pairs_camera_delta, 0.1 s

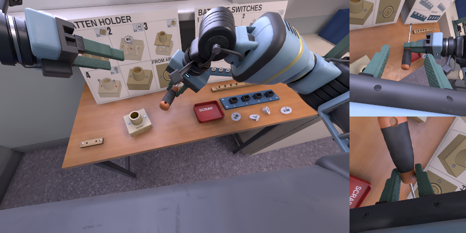R -2 -92 415, -41 33 85, -82 -55 -17, 26. L -148 -130 275, 64 -15 75, 76 -3 -65, 61. Camera 425, 0 -54 -84

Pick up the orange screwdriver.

R: position x=-18 y=-18 z=-12 rotation rx=-3.1 ry=-3.4 rz=+17.3 grip=-26 | L: position x=+10 y=+0 z=+6
